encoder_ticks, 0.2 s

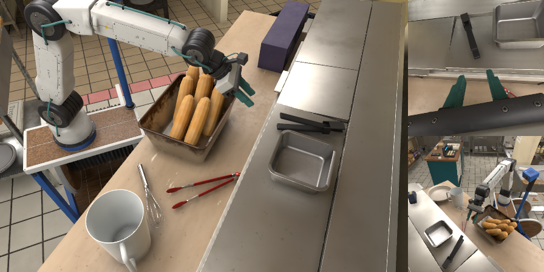R joints -54 15 85 5 35 -7, 679 576 315, 36 60 -71, 85 -53 -2, 40. Camera 1248 208 912, -61 23 -76, 36 93 -1
1429,2216,3021,2103,2444,1972,40

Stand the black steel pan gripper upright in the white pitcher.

1442,2273,2987,2211,2347,1834,40
